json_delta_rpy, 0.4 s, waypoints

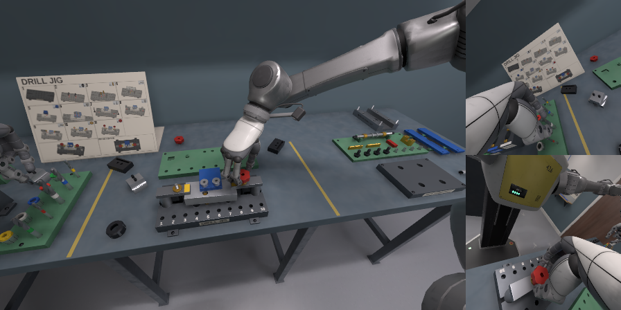R 450 -88 115, 0 -2 -100, -61 79 -2, 29, tips 15 27 134, 26 73 135, 6 72 135, -12 47 60. L 462 380 192, 0 0 -100, -97 -23 0, 6, tips 16 -34 134, 17 -67 135, 7 -47 80, -11 -43 71. Base. Head -9 41. Camera 138 -12 464, 74 -12 -66, -16 -99 0

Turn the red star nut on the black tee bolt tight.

{"right": {"position": {"x": 0.5, "y": -0.6, "z": -0.1}, "rotation": {"roll": 1.1, "pitch": 0.1, "yaw": -19.5}, "grip": 0.30, "thumb": {"thumb_x": 0.0, "thumb_y": -1.0, "thumb_z": 0.0}, "index": {"index_x": 0.0, "index_y": 1.0, "index_z": 0.0}, "middle": {"middle_x": 0.0, "middle_y": 1.0, "middle_z": 0.0}, "ring": {"ring_x": 0.0, "ring_y": 0.1, "ring_z": 0.0}}, "left": {"position": {"x": -0.2, "y": 0.1, "z": 0.1}, "thumb": {"thumb_x": 0.0, "thumb_y": 0.0, "thumb_z": -0.8}, "index": {"index_x": -0.1, "index_y": 0.2, "index_z": -0.1}, "middle": {"middle_x": -0.1, "middle_y": -0.1, "middle_z": 0.2}, "ring": {"ring_x": 0.0, "ring_y": 0.0, "ring_z": 0.1}}, "base": {"forward": 0.2, "left": 0.0, "turn_left": 0.0}, "head": {"pan": 0.2, "tilt": 0.0}}
